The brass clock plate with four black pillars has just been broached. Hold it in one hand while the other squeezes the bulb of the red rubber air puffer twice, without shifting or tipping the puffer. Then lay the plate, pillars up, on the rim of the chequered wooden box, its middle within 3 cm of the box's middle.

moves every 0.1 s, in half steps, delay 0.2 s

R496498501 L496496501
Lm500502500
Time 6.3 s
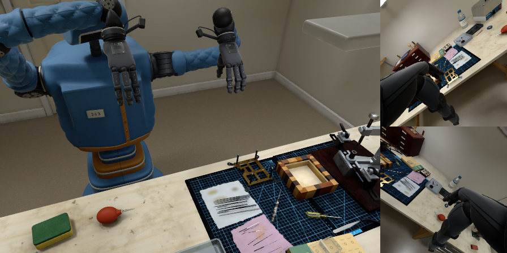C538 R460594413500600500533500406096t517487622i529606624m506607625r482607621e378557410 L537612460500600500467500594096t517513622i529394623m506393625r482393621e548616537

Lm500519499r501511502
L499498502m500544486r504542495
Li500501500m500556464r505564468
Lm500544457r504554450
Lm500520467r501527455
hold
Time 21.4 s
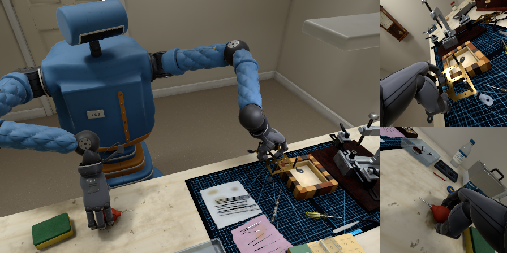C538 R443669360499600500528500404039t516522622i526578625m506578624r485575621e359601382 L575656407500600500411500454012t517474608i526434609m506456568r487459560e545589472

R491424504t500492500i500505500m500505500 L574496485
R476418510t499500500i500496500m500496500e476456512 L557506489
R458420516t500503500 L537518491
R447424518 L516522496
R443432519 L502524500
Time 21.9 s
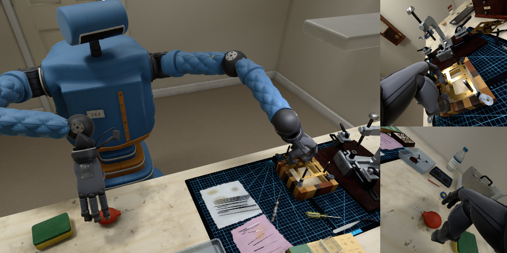C538 R441654361500600500528500404073t517503623i528592625m506592624r484589621e355593384 L598657403500600501410500455012t517474608i526434609m506456568r487459560e542596463

R453446517 L499520502
R468462512 L497512503
R483480506 L497506503
hold
hold
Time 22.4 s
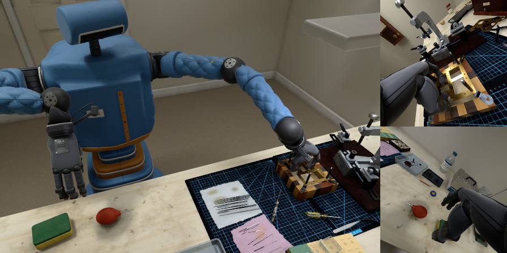C538 R429637365500600500529500404068t517504623i527589625m506589624r484589621e342585388 L600664402500600500410500455012t517473607i526434609m506456568r487459560e542600461

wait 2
Li500503499
Lt500499500i500501500
Lt500501500i500499500
Lt500502500
Lt500503500i500497500
Lt500504501i500496500
Lt500507502i501493500m500500501r500500501
Lt501511502i501492500m500500504r500501504
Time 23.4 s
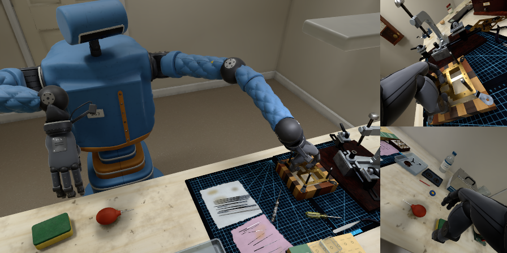C538 R428637365500600500528500404068t517504623i527589625m506589624r484589621e341585388 L600664402501600500411500455014t517475606i526432609m506456568r487459560e542600461

Lt501512501m500500505r500501505
Lt500510500m500500505
Lt499502500r500500503
L497486503t499498499m500500502
L497476503t500497499
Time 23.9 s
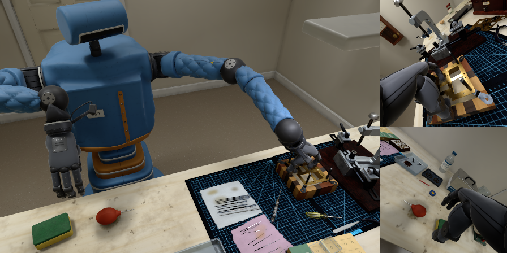C538 R428637365499600500528500404068t517504623i527589625m506589624r484589621e341585388 L600664402500600500410500455031t518487608i527423609m506456573r487460565e542600461

L497466503m500500501
L497456503
L497438503
L497426503
L492422500
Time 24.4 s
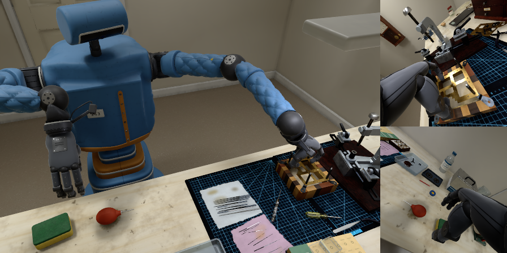C538 R428637365500600500528500404068t517504623i527589625m506589624r484589621e341585388 L600656402500600500410500455028t517484608i527423609m506456575r487460566e542597461

L483424496
L469432489
L459442483
L461456484
L473468490
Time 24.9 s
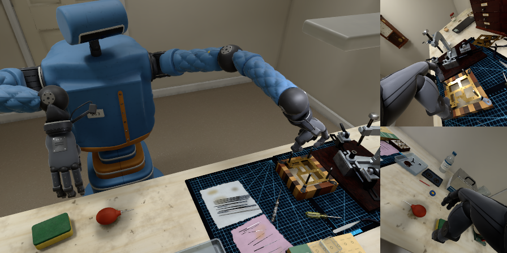C538 R428637365499600500528500404068t517504623i527589625m506589624r484589621e341585388 L596637400500600500410500456028t517484608i527423609m506456575r487460566e539589461

L485482497
hold
hold
hold
hold
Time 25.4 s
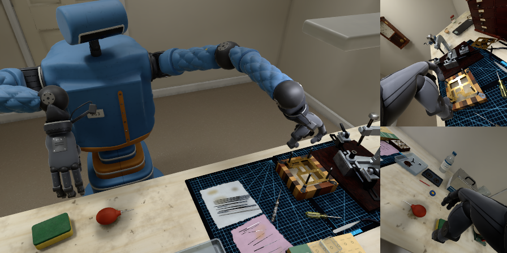C538 R428637365500600500528500404068t517504623i527589625m506589624r484589621e341585388 L591632397500600500410500455028t517484608i527423609m506456575r487460566e536586459

hold
hold
hold
hold
hold
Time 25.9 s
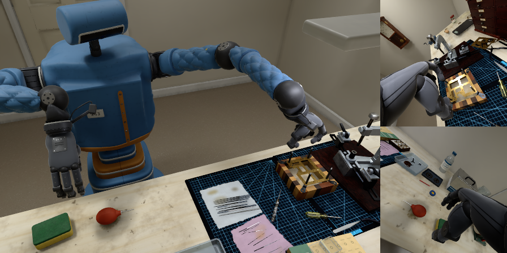C538 R428637365500600500528500404068t517504623i527589625m506589624r484589621e341585388 L591632397500600500410500455028t517484608i527423609m506456575r487460566e536586459

done
